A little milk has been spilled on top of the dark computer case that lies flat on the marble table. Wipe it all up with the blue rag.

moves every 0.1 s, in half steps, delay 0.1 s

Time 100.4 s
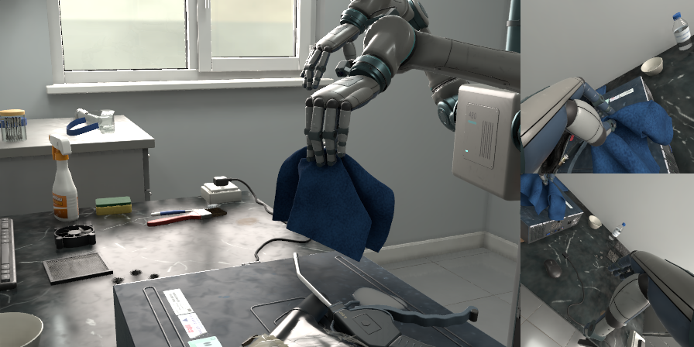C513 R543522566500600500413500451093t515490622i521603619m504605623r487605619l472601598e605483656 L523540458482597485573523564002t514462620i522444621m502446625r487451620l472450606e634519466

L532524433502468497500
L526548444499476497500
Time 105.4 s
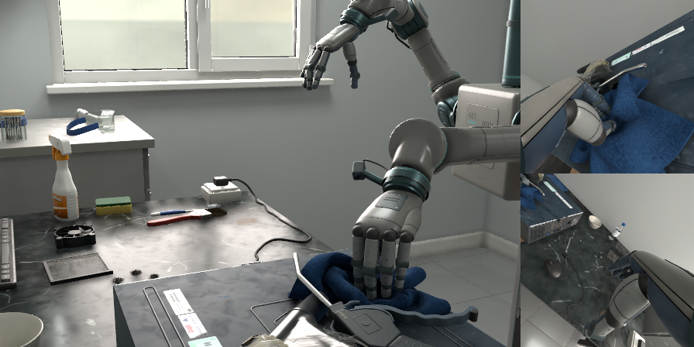C513 R543522567500600500413500451093t515490622i521603619m504605623r487605619l472601598e605483656 L538577422488598483552521583002t514462621i522445621m504446625r487451620l472450606e643533461

L548506521
L525502547
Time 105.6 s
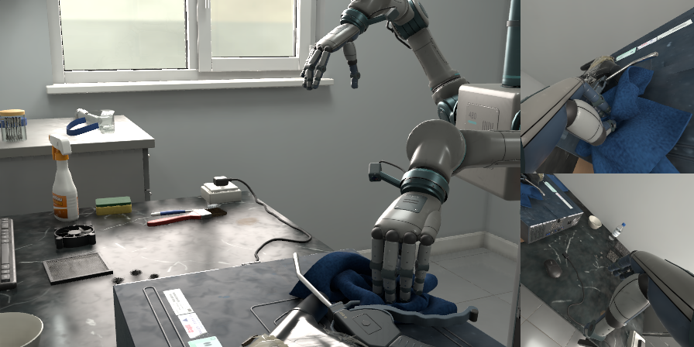C513 R543521566500600500413500451093t515490622i521603619m504605623r487605619l472601598e605483656 L543577422488598482552521583002t514462621i522445621m504445625r487451620l472450606e648536460

L502490559
L490454545501504498500
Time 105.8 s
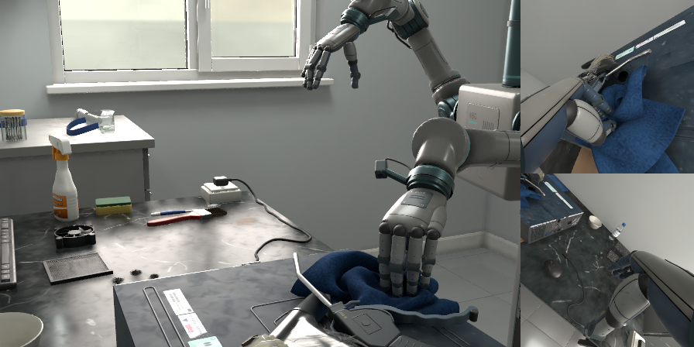C513 R543521566500600500413500451093t515490622i521603619m504605623r487605619l472601598e605483656 L545577427488598482552521583002t514462621i522445621m504445625r487451620l472450606e652538459

L486414520501508498500
L486394508500510500500
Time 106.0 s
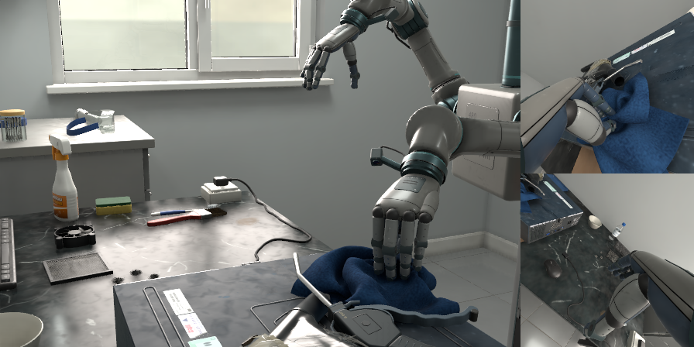C513 R543522566500600500413500451093t515490622i521603619m504605623r487605619l472601598e605483656 L544571431488598483554521582002t514462621i522445621m504446625r487451620l472450606e651537459

L487396511500510500500
L477400524500512500500
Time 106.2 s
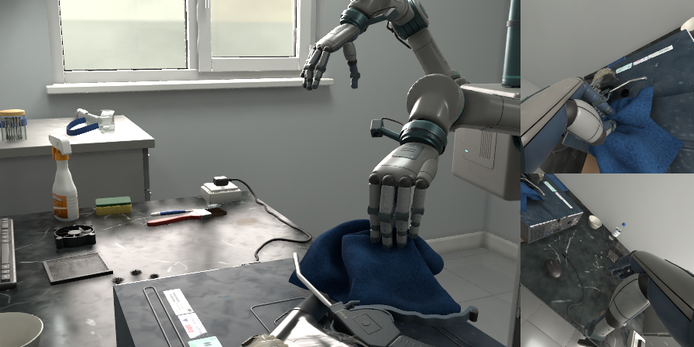C513 R543522566500600500413500451093t515490622i521603619m504605623r487605619l472601598e605483656 L542559432488598483557521580002t514462621i522445621m504446625r487451620l472450606e650534460

L467410541498516499500e468462511
L457430561497522501500e465468512
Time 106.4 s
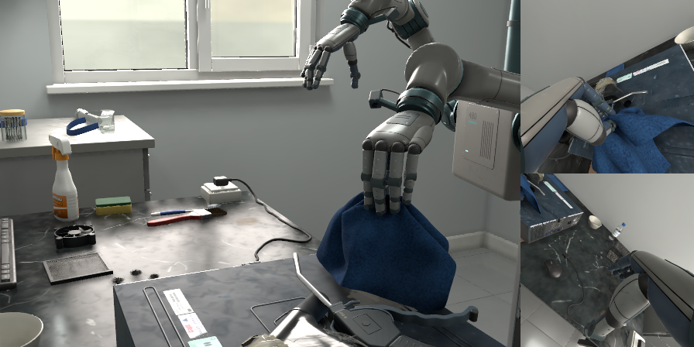C513 R543521566500600500413500451093t515490622i521603619m504605623r487605619l472601598e605483656 L540548435487598484561521577002t514462621i522445621m504446625r487451620l472450606e647530461

L449454575499526502500e467472513
L446472584499528502500e464476514
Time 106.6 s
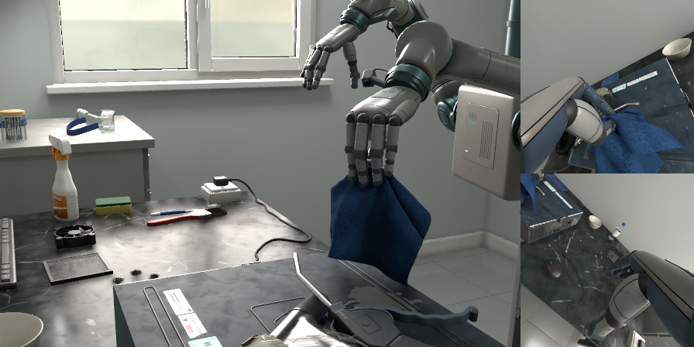C513 R543522566500600500413500451093t515490622i521603619m504605623r487605619l472601598e605483656 L536543441486598484565521573002t514462621i522445621m504446625r487451620l472450606e643526462

L446486584499526502500e466478515
L457494570499520502500
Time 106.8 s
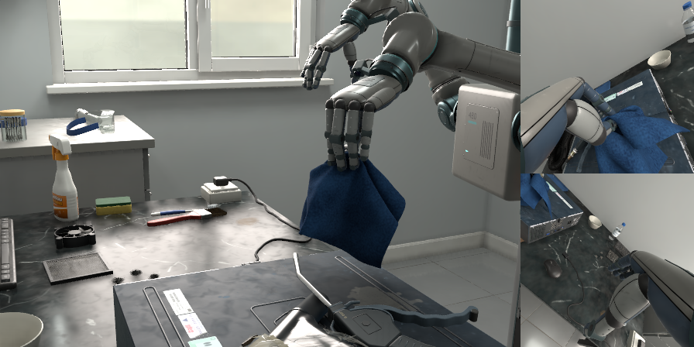C513 R543522566500600500413500451093t515490622i521603619m504605623r487605619l472601598e605483656 L528539452483598485574522563002t515462621i522445621m504446625r487451620l472450606e639523464

L469496549499514502500
L486498524
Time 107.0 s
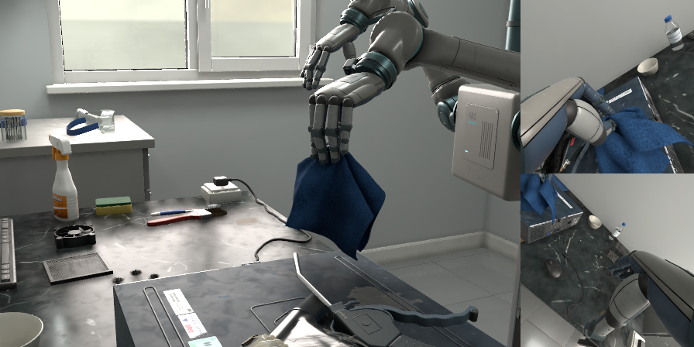C513 R543522566500600500413500451093t515490622i521603619m504605623r487605619l472601598e605483656 L524538459482597486578523558002t515462621i522445621m504446625r487451620l472450606e636521465

hold
hold
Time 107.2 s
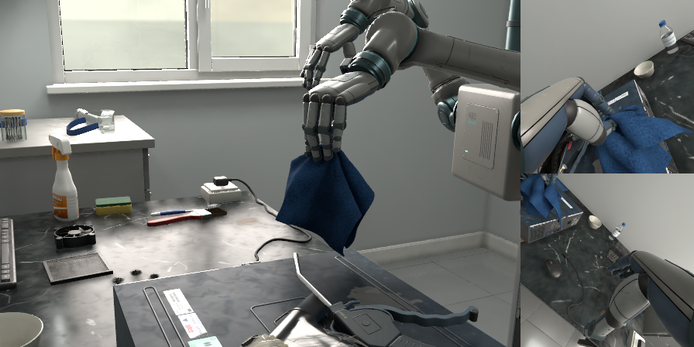C513 R543522566500600500413500451093t515490622i521603619m504605623r487605619l472601598e605483656 L523538461482597486579523557002t515462621i522445621m504446625r487451620l472450606e635520466

hold
L500500500
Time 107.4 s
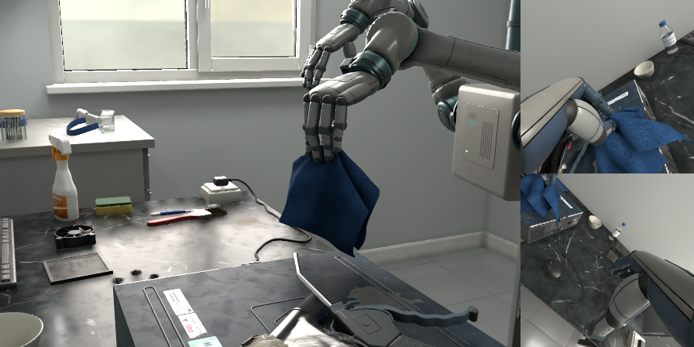C513 R543522566500600500413500451093t515490622i521603619m504605623r487605619l472601598e605483656 L523538461481597486579523557002t515462621i522445621m504446625r487451620l472450606e635520466

hold
hold
